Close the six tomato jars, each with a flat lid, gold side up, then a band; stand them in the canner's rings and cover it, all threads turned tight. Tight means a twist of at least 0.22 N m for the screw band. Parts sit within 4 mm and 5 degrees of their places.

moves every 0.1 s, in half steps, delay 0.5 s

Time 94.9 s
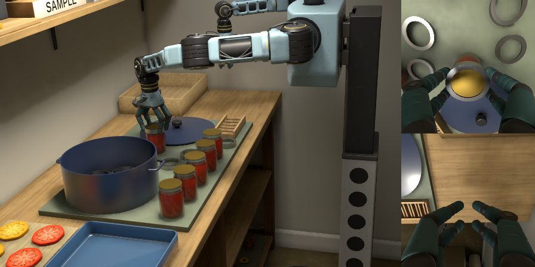C522 R513647798500600500531500595012t519486631i519514631m481514631r481486631e589588800 L445670690502600501417501555053t520534630i519464631m481465631r481534631e487594630

L510432500500486500500t500501500
L527410502500456500500t499501500i500501500r500501500
L547406501500420500500t499501501e500442467
L567432503500390500500t499501501e501446469
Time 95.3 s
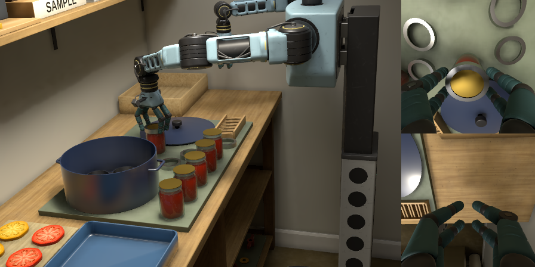C522 R513646798500600500531500595012t519486631i519514631m481514631r481486631e590588800 L445670690502600500417501555061t520538630i519460631m481460631r481538631e487593629

L578464505502372499500e502458473
L583492505502364499500e502470480
L582504507500360497500e503478488
L582506507500358497500e502482493
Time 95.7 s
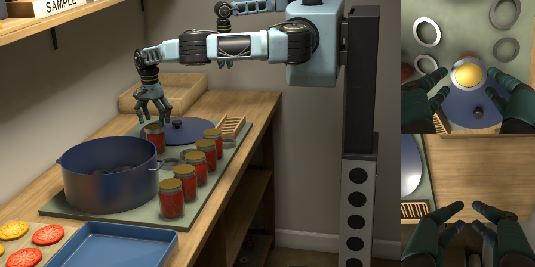C522 R513647798500600500531500595012t519486631i519514631m481514631r481486631e590588800 L447660690501600500410501544063t520539630i519460631m481460631r481539631e487586625

L582506507500358497500e503480498
L583506505499360498500e504478502
L583506505499360498500e505476506
L583506505500360497500e504480512
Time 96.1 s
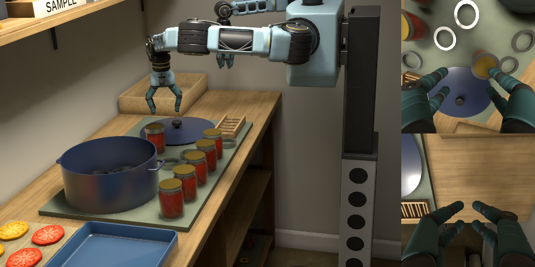C522 R513646798500600500531500595012t519486631i519514631m481514631r481486631e590588800 L461654692500600501406500466064t519540631i519460631m481460631r481540631e487580621

L582506507500360497500e506478513
L581506505502360499500e506478518
L581506505502360499500e507476522
L581506505500360497500e508476527
